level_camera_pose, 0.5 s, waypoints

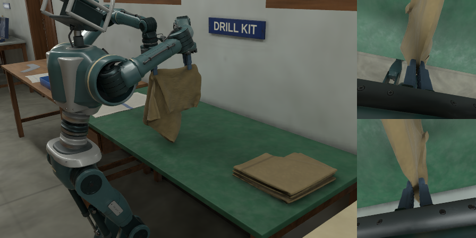R 32 376 1718, 9 99 9, -60 -1 80, 11. L -123 369 1601, 6 100 5, 59 0 -81, 5. Base. Camera 1519, -1 35 94, 100 4 0
R508594680509599509440499580011 L469592650506600505559500419005 B500500500

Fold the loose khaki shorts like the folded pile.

R508594680509599509440499580006 L469592650506600505559500419000 B486412500
